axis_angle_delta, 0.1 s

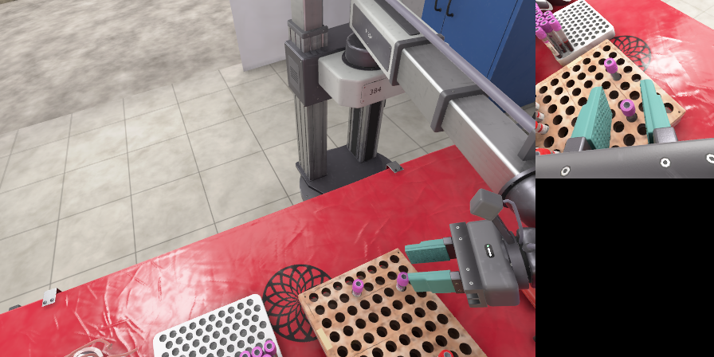R 663 -309 120, -46 -79 -39, -87 50 1, 32. Camera 817 -530 561, -67 14 -72, 34 93 -13

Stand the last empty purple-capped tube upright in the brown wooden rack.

position: 0.0 0.0 2.9; rotation: -0.87 0.49 -0.01 0.3
